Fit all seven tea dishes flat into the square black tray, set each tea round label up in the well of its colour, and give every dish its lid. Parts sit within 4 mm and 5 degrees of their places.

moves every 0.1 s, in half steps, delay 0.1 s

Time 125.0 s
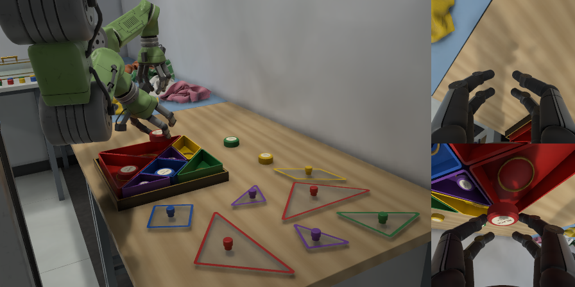C521 R453586503537576553417501556050t518467647i518533647m482523645r482477645e442542394 L440577586500600500592500460030t518523646i518477646m482477647r482523647e408527517

R478520491499498502500t500512498i500482496m500496499r500504499
Rt500510498i500485497m500502501r500498501
Rt500508498i500488498m500506502r500494502
Rt500507499i500490498m500507502r500493502
Rt500506499i500492499m500507502r500493502
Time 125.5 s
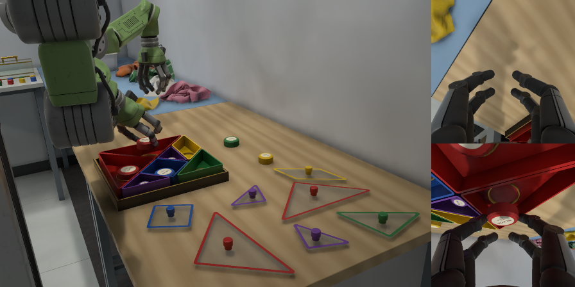C521 R446590501536577554417500555050t518467647i518533647m482518644r482481644e443542393 L440577586500600500592500460030t518523646i518477646m482477647r482523647e408527517

Rt500507499i500490499m500503501r500497501
Rt500510498i500486497m500497499r500503499
Rt500512498i500483496m500493498r500507498
hold
Ri500484496m500497499r500503499
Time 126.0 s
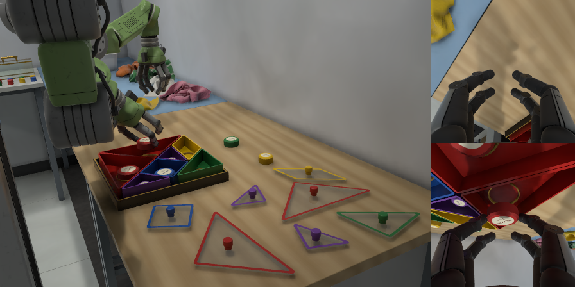C521 R446590501535577554416500555050t518467647i518533647m482521644r482479645e443542393 L440577586500600500592500460030t518523646i518477646m482477647r482523647e408527516

R498502499t500508498i500488498m500503501r500497501
R496514498503500499500t500506499i500491499m500506502r500493502
R496530498t500505499i500492499m500508502r500492502
R497538496i500493499
R499536497t500507499i500489498m500501500r500500499
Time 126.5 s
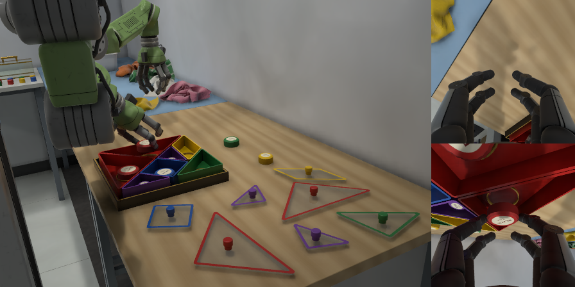C521 R446593501536576554416500555051t518467647i518533647m482523645r482477645e443543393 L440577586500600500592500460030t518523646i518477646m482477647r482523647e408527517

R499530497t500510498i500484496m500494498r500506498
R499522497t500513497i500480495m500490497r500510497
Rt500514497m500491498r500509498
R499502497t500513497i500482496m500496499r500504499
Rt500511498i500485497m500501501r500498501
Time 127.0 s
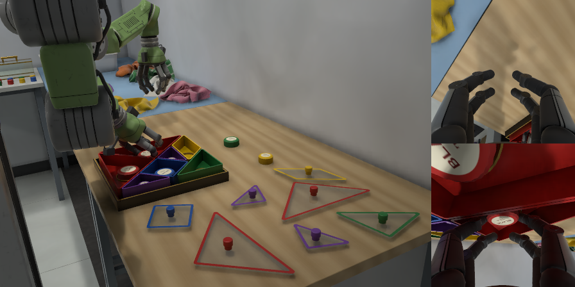C521 R446600501536576554417500555050t518467647i518533647m482517643r482483643e443544393 L440577586500600500592500460030t518523646i518477646m482477647r482523647e408527516

Rt500508499i500488498m500506502r500494502
Rt500505499i500492499
Rt500502500i500497500m500500499r500501500
Rt500500499i500501500m500496499r500504499
Rt500499500m500497499r500503499
